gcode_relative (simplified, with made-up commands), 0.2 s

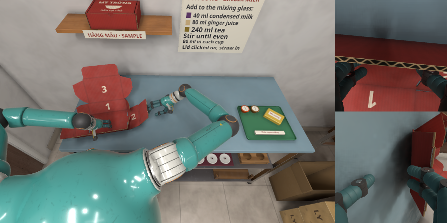R 459 -266 44, 4 76 -65, 3 65 76, 49, tips 0 -34 145, 12 32 147, -12 32 147. L 441 40 22, 43 -7 -90, 3 100 -6, 75, tips 0 47 146, 12 -45 147, -12 -45 147. Base. Camera -121 -193 833, 57 -16 -80, -24 -97 2

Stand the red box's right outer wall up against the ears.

T1 G91 G1 X0.7 Y17.4 Z12.1 A1.9 B-0.3 C0.0 S49.1
T2 G91 G1 X0.0 Y0.0 Z0.0 A0.0 B0.0 C0.0 S74.2
